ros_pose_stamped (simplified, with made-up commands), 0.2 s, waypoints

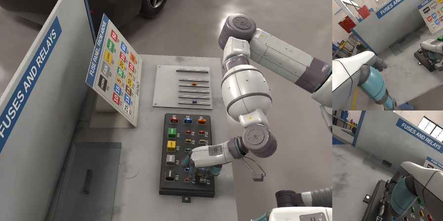R 658 7 74, 32 8 -95, 95 -4 31, 0, tips 30 54 100, 26 59 153, 8 54 93. L 503 247 287, 0 0 -100, -100 0 0, 119, tips 22 14 152, 30 -130 154, 6 -130 154. Camera 739 411 905, 1 -63 -77, -100 -4 1
right_pose: {position: {x: 0.6576, y: 0.0074, z: 0.0745}, orientation: {x: 0.708, y: 0.686, z: 0.143, w: 0.083}}
right_gripper: {position: 0.0000}
right_thumb: {thumb_x: 0.0297, thumb_y: 0.0537, thumb_z: 0.1001}
right_index: {index_x: 0.0260, index_y: 0.0587, index_z: 0.1532}
right_middle: {middle_x: 0.0082, middle_y: 0.0545, middle_z: 0.0932}
left_pose: {position: {x: 0.5025, y: 0.2474, z: 0.2874}, orientation: {x: 0.707, y: -0.707, z: 0.000, w: 0.000}}
left_gripper: {position: 0.1190}
left_thumb: {thumb_x: 0.0215, thumb_y: 0.0136, thumb_z: 0.1519}
left_index: {index_x: 0.0299, index_y: -0.1296, index_z: 0.1536}
left_middle: {middle_x: 0.0058, middle_y: -0.1302, middle_z: 0.1545}

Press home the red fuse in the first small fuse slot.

right_pose: {position: {x: 0.6330, y: 0.0083, z: 0.0835}, orientation: {x: 0.707, y: 0.689, z: 0.141, w: 0.082}}
right_thumb: {thumb_x: 0.0305, thumb_y: 0.0543, thumb_z: 0.1007}
right_index: {index_x: 0.0260, index_y: 0.0597, index_z: 0.1542}
left_pose: {position: {x: 0.5011, y: 0.2472, z: 0.2880}, orientation: {x: 0.707, y: -0.707, z: 0.000, w: 0.000}}
